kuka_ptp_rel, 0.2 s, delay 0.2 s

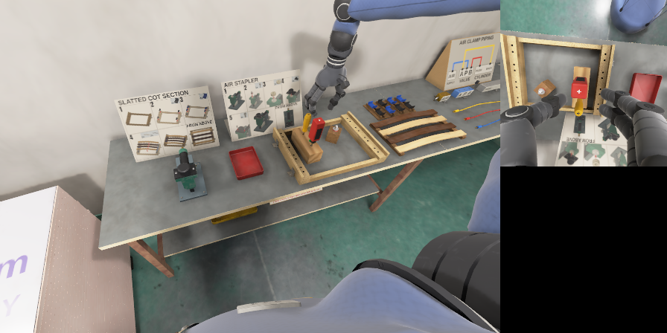R joints 119 55 -132 96 -70 13 35, 763 -521 299, 0 0 -100, -4 100 0, 57, tips 0 -41 176, 15 39 178, -15 39 178. Torso joints 841. Base. Head -17 51. Camera 130 -31 851, 60 -18 -78, -29 -96 0

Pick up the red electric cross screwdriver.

PTP_REL {A1 -3.12, A2 0.54, A3 2.32, A4 -1.10, A5 -0.11, A6 -1.39, A7 -0.18}
GRIP(57.6)
